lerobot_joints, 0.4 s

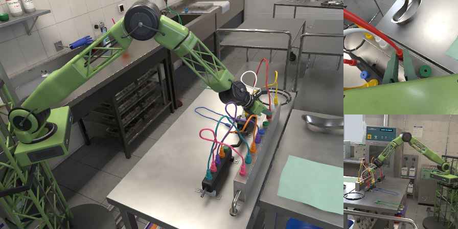R joints 17 55 87 -53 -17 -140, 1121 -258 125, 77 2 -64, 2 -100 0, 13. Torso joints 773. Base. Camera 509 -1183 829, 14 84 -53, 96 -24 -12
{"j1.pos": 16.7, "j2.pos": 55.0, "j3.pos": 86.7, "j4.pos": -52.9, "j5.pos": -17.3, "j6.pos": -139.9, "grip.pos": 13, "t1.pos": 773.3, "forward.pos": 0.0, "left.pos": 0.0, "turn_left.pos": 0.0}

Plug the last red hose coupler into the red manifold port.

{"j1.pos": 16.7, "j2.pos": 55.1, "j3.pos": 86.7, "j4.pos": -53.0, "j5.pos": -17.4, "j6.pos": -139.8, "grip.pos": 27, "t1.pos": 774.4, "forward.pos": -0.1, "left.pos": 0.0, "turn_left.pos": 0.0}
